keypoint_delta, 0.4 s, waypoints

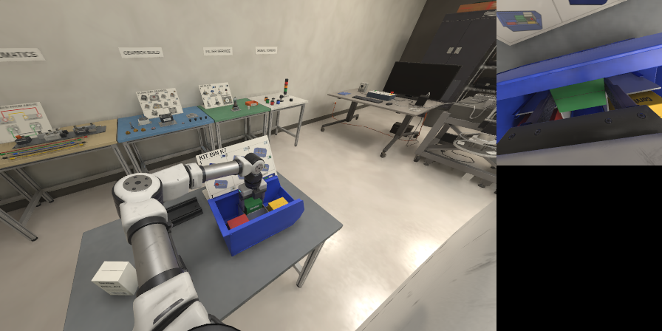R 17 577 500, 0 100 1, 89 0 46, 86. Base. Head -28 36. Camera 685, 0 59 81, 100 0 0

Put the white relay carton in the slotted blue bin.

R500485500493499496508499504 B499500500
